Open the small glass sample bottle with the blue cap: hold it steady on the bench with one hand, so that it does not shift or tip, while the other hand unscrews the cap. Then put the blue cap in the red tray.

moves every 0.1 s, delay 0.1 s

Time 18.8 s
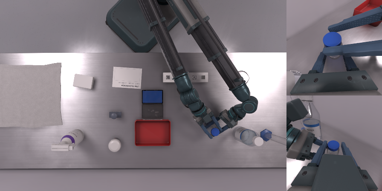C590 R589760201556534424419500441049e542738271 L584776200445559441427500569045e605738259

R499498500499513500500
hold
R499498501500498500500
R500499501500490500500
R499499501500485500500
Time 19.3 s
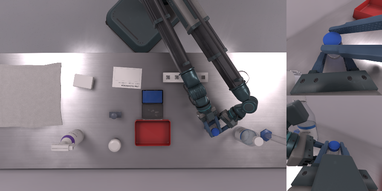C590 R589759201547533418413499450038e549738276 L584776200445559441427500569045e605738259

R500499501500480500500
R500499501500476500500
R500498501500476499500
R499498501499478499500
R499497500499486499500
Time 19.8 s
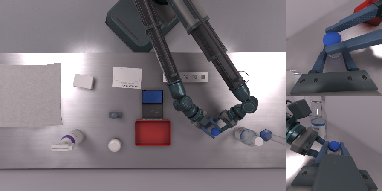C590 R590759202574534442438500421038e535738263 L584776200445560442427500568045e605738259

hold
hold
R500498500500500500500
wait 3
R499498500500500500511
hold
R498497499500501500500
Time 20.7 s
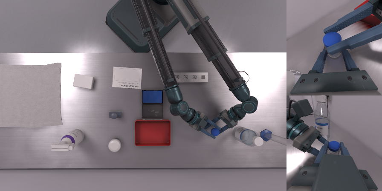C590 R590759202579533448445500416038e532738258 L584776200445559441427500569045e605738259

R497498499500509500500
R498498499500518500500
R499498501500523500500
R498498500500524500500
R498498500500521500500
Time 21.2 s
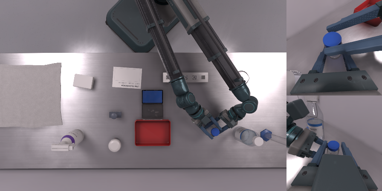C590 R589760201563533430425500433049e538738267 L584776200445559441427500569045e605738259

R499498500500518500500
R499498500500515500470
R499498500
R499498500500501500500
R499499500500492500500
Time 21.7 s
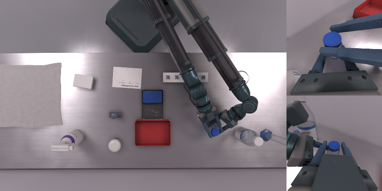C590 R589759201544533417412500453049e549738276 L584776200445559441427500569045e605738259

R500499501500486500500
R500498501500481500500
R500498501500477500500
R500497501499476500500
R500497501499477499500
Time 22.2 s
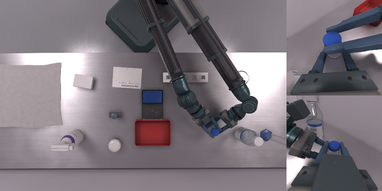C590 R590760202568534435430500428038e539738268 L583776200445560441427500568045e605738259

R499496501499484499511
R498496500499493499500
R498497500499503499500
R497497499500514500500
R497498498500522500500
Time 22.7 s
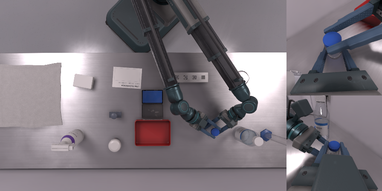C590 R590760202574533442438500421048e534738262 L583776200445559441427500569045e605738259

R499498500500524500500
R499497500500523500500
R498497500500520500500
R498497500500517500470
R499497500500512500500
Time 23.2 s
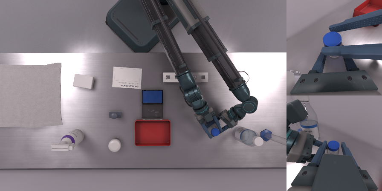C590 R589759201548533419414500449049e547738275 L584776200445559441427500569045e605738259

R499498500500505500500
R500499501500496500500
R500499501500489500500
R499499501500484500500
R500499501500480500500
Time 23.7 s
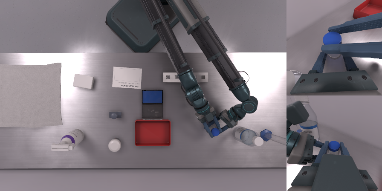C590 R590759202555533423419500442038e544738272 L584776200445560441427500568045e605738259

R500498501500476500500
R500498501499476500500
R499497501499480500511
R499497500499487500500
R498497499499496500500
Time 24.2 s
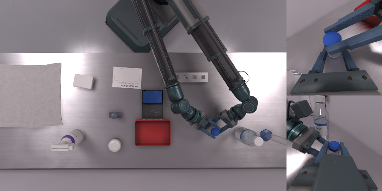C590 R590759202579533448445500417038e532738258 L584776200445559441427500568045e605738259

R498498499500508500500
R499498500500517500500
R499498500500522500500
R498499500500524500500
R499498500500523500500
